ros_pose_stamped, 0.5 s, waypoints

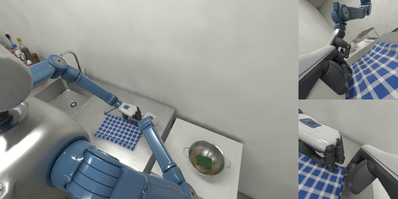R 653 -108 89, 3 21 -98, 100 0 4, 0, tips 30 62 114, 24 70 178, 9 62 106, -14 57 94, -31 55 85. L 639 -44 80, 0 -50 -87, 0 87 -50, 0, tips 30 -62 114, 24 -68 177, 9 -62 105, -15 -58 94, -31 -55 85. Camera -10 -437 1149, 63 29 -72, 45 -89 3
right_pose: {position: {x: 0.6534, y: -0.1084, z: 0.0885}, orientation: {x: -0.702, y: -0.703, z: -0.089, w: 0.064}}
right_gripper: {position: 0.0000}
right_thumb: {thumb_x: 0.0300, thumb_y: 0.0624, thumb_z: 0.1140}
right_index: {index_x: 0.0240, index_y: 0.0704, index_z: 0.1775}
right_middle: {middle_x: 0.0089, middle_y: 0.0616, middle_z: 0.1056}
right_ring: {ring_x: -0.0140, ring_y: 0.0568, ring_z: 0.0942}
right_little: {little_x: -0.0314, little_y: 0.0549, little_z: 0.0852}
left_pose: {position: {x: 0.6391, y: -0.0438, z: 0.0803}, orientation: {x: -0.001, y: -0.966, z: 0.259, w: 0.002}}
left_gripper: {position: 0.0000}
left_thumb: {thumb_x: 0.0303, thumb_y: -0.0623, thumb_z: 0.1144}
left_index: {index_x: 0.0244, index_y: -0.0682, index_z: 0.1769}
left_middle: {middle_x: 0.0086, middle_y: -0.0617, middle_z: 0.1053}
left_ring: {ring_x: -0.0146, ring_y: -0.0575, ring_z: 0.0944}
left_little: {little_x: -0.0312, little_y: -0.0549, little_z: 0.0846}

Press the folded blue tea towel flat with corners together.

right_pose: {position: {x: 0.6685, y: -0.1031, z: 0.0945}, orientation: {x: -0.703, y: -0.703, z: -0.088, w: 0.061}}
right_thumb: {thumb_x: 0.0296, thumb_y: 0.0630, thumb_z: 0.1139}
right_index: {index_x: 0.0247, index_y: 0.0675, index_z: 0.1770}
right_middle: {middle_x: 0.0088, middle_y: 0.0613, middle_z: 0.1063}
right_ring: {ring_x: -0.0142, ring_y: 0.0565, ring_z: 0.0945}
right_little: {little_x: -0.0315, little_y: 0.0550, little_z: 0.0852}
left_pose: {position: {x: 0.6393, y: -0.0432, z: 0.0794}, orientation: {x: -0.001, y: -0.966, z: 0.259, w: 0.002}}
left_gripper: {position: 0.0005}
left_thumb: {thumb_x: 0.0306, thumb_y: -0.0626, thumb_z: 0.1143}
left_index: {index_x: 0.0242, index_y: -0.0681, index_z: 0.1770}
left_ring: {ring_x: -0.0146, ring_y: -0.0576, ring_z: 0.0943}
left_little: {little_x: -0.0310, little_y: -0.0549, little_z: 0.0845}
